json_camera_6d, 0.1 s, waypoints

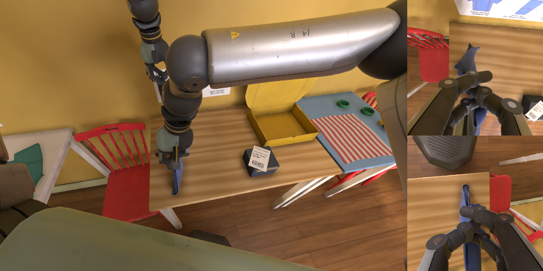R -97 70 470, -24 62 74, -95 -1 -30, 0, tips 0 -1 141, 23 -12 139, 0 14 150, -23 -6 143. L -155 -213 586, -2 50 86, 98 -15 11, 0, tips 0 -1 141, 23 14 139, 0 -15 150, -23 7 141. Base. Head 11 52. Camera 684, 0 -62 -79
{"right": {"position": [-0.097, 0.070, 0.470], "rotation": [0.186, 0.781, -0.596, -0.953, -0.005, -0.304], "gripper": 0.000, "thumb": [0.000, -0.001, 0.141], "index": [0.023, -0.012, 0.139], "middle": [0.000, 0.014, 0.150], "ring": [-0.023, -0.006, 0.143]}, "left": {"position": [-0.155, -0.213, 0.586], "rotation": [-0.182, -0.851, 0.492, 0.983, -0.148, 0.106], "gripper": 0.000, "thumb": [0.000, -0.001, 0.141], "index": [0.023, 0.014, 0.139], "middle": [0.000, -0.015, 0.150], "ring": [-0.023, 0.007, 0.141]}, "base": [0.000, 0.000, 0.000], "head": [0.200, 0.902]}

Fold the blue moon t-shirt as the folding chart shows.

{"right": {"position": [-0.077, 0.076, 0.478], "rotation": [0.183, 0.781, -0.597, -0.951, -0.013, -0.308], "gripper": 0.000, "thumb": [0.000, 0.020, 0.127], "index": [0.023, -0.012, 0.139], "middle": [0.000, -0.015, 0.137], "ring": [-0.023, -0.013, 0.139]}, "left": {"position": [-0.135, -0.211, 0.597], "rotation": [-0.178, -0.859, 0.480, 0.984, -0.147, 0.101], "gripper": 0.000, "thumb": [0.000, -0.020, 0.127], "index": [0.023, 0.014, 0.138], "middle": [0.000, 0.014, 0.137], "ring": [-0.023, 0.010, 0.139]}, "base": [0.000, 0.000, 0.000], "head": [0.197, 0.902]}
